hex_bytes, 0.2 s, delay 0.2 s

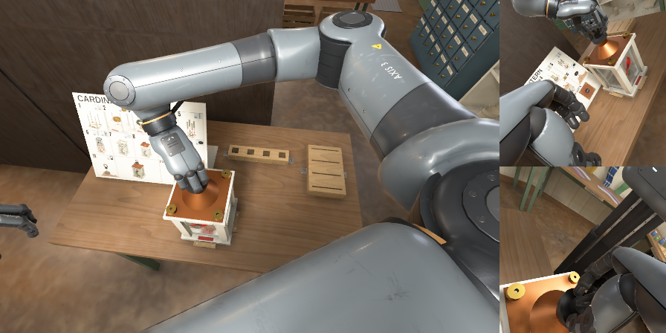R -126 469 271, 0 100 0, 54 0 -84, 24, tips 17 23 124, 25 63 125, 6 64 125, -13 40 66. L -433 427 110, 0 100 -1, -60 -1 -80, 45, tips 17 -16 123, 26 -77 125, 6 -77 125, -13 -40 66. Base. Head -23 57. Camera 1594, 0 84 54, 100 0 0

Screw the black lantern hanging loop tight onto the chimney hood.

80380380D804808CA1E9380C8937DA7FE7C57E98007B87E78028037DB800800800800800800894800800800800800800800800800800800800800800800800800
